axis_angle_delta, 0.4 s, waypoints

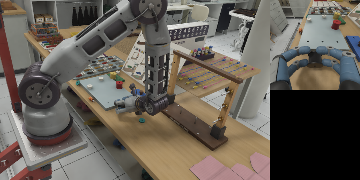R 626 45 47, -4 87 -50, 100 6 1, 12, tips 19 -17 128, 18 11 126, -18 25 130, -18 -25 130. Base. Camera 120 -678 648, 54 67 -51, 81 -59 8

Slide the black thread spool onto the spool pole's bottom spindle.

position: 1.0 -3.4 2.8; rotation: -0.99 0.12 0.08 18.5; gripper: 1.3; thumb: 0.0 0.0 0.0; index: 0.0 0.0 0.0; middle: 0.0 -1.0 -0.4; ring: 0.0 1.0 -0.4
base: 0.0 0.0 0.0
